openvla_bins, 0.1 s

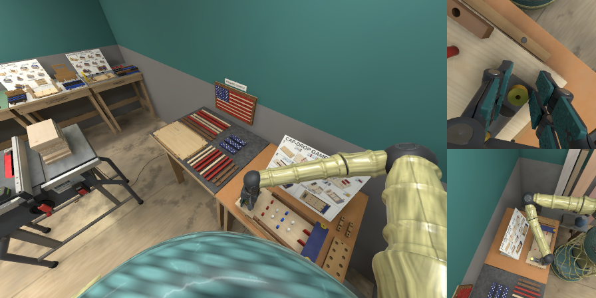R 128 295 809, 0 69 72, -91 -30 28, 34. Base. Camera 1685, 0 -69 -72

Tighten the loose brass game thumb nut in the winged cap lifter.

131 128 128 126 101 100 76 128 128 128
